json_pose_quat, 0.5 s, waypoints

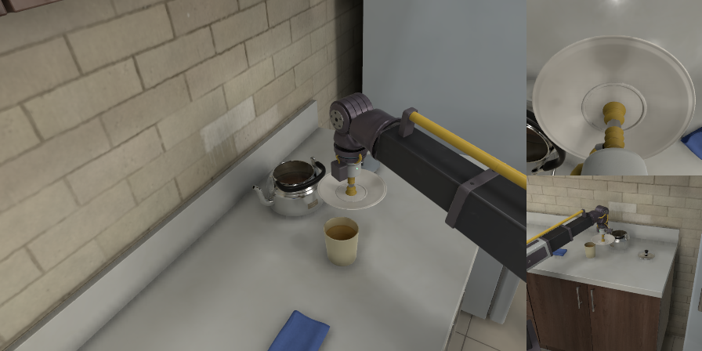R 308 -692 1015, 0 0 -100, -28 96 0, 0. Camera 535 -64 1540, -5 -82 -57, -98 16 -14
{"arm": {"position": [0.308, -0.692, 1.015], "rotation": [0.002, -0.139, 0.990, -0.002], "gripper": 0.000}}

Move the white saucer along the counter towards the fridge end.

{"arm": {"position": [0.121, -0.757, 1.009], "rotation": [0.001, -0.174, 0.985, -0.001]}}
